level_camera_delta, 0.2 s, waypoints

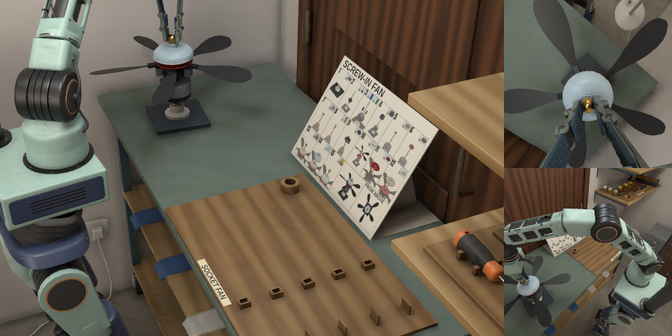R -227 851 1992, 0 100 0, -97 0 23, 22. Base. Camera 1122, 0 54 84, 100 1 0

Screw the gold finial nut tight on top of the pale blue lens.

R499501500499506500478 B500500500
